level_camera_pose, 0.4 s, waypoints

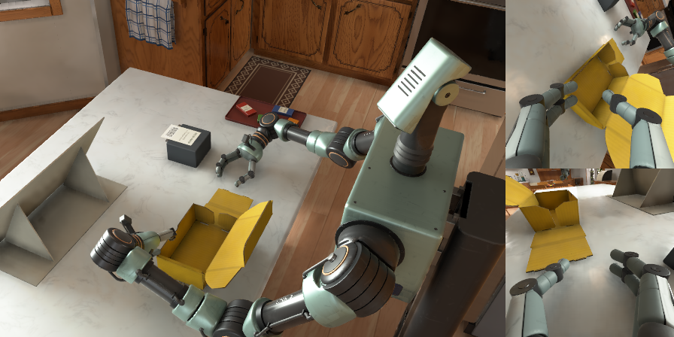R -27 1125 1192, -59 36 -72, -78 0 63, 60, tips 0 -39 146, 12 38 147, -12 38 147. L -186 1015 822, 30 69 65, 80 -56 22, 36, tips 0 27 145, 12 -26 146, -12 -26 146. Base. Camera 2073, 3 67 74, 100 -4 0
R493781548441536428422500563060t500500500i500500500m500500500 L454754456530569565580444522036t500500500i500500500m500500500 B500500500

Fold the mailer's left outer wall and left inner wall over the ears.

L451757465533567567594471484036t500500501i500500501m500500499
